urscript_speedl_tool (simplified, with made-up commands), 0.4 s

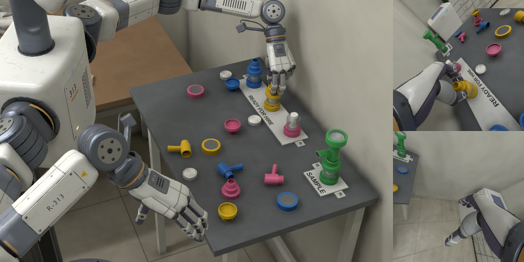R -58 867 732, 0 100 0, 99 0 -14, 96, tips 15 -12 123, 21 106 124, 4 106 125, -13 107 122, -28 104 102. L 225 1101 1463, 0 100 0, -21 0 98, 26, tips 19 -26 124, 24 -66 125, 6 -68 125, -10 -43 56, -22 -42 51. Base. Camera 1186, -1 66 75, 100 1 0

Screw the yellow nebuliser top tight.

right: speedl(in_tool([0.000, 0.000, 0.000, 0.00, 0.00, 0.00]), a=5)
right: rq_move(0)
right: set_thumb([0.000, 0.000, 0.000])
right: set_index([0.000, 0.000, 0.000])
right: set_middle([0.000, 0.000, 0.000])
right: set_ring([0.000, 0.000, 0.000])
right: set_little([0.000, 0.000, 0.000])
left: speedl(in_tool([0.000, 0.000, 0.002, 0.00, 0.00, -0.68]), a=5)
left: rq_move(168)
left: set_thumb([0.020, 0.083, 0.028])
left: set_index([0.007, -0.048, 0.012])
left: set_middle([-0.001, -0.052, 0.017])
left: set_ring([0.000, 0.000, 0.000])
left: set_little([0.000, 0.000, 0.000])
set_base([0.000, 0.000, 0.000])
